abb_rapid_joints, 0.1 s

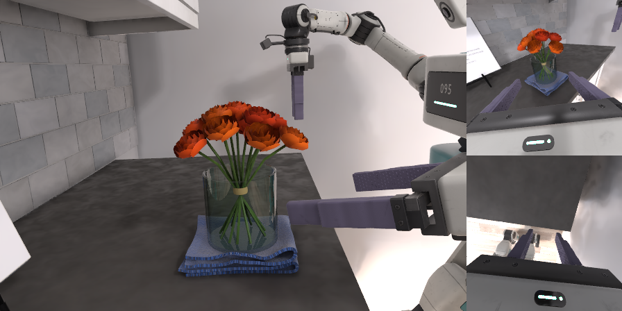R joints 140 41 -121 95 -54 92 45, 440 -230 141, 0 0 -100, 0 -100 0, 60. L joints 112 110 -105 107 -32 49 -67, 452 408 124, 72 -64 -26, -67 -75 -1, 128. Torso joints 279. Camera 530 831 276, 9 -97 -23, -100 -8 -6
T_ROB_R: MoveAbsJ [140.2,40.6,-121.4,95.1,-53.8,92.3,44.7], vmax, fine, tool0;
T_ROB_R: g_MoveTo 60.2;
T_ROB_L: MoveAbsJ [111.7,110.2,-105.1,106.7,-32.4,49.4,-66.8], vmax, fine, tool0;
T_ROB_L: g_MoveTo 128.0;
Set_torso [278.7];

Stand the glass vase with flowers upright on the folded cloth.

T_ROB_L: MoveAbsJ [111.7,110.6,-104.0,106.4,-32.4,50.7,-66.4], vmax, fine, tool0;
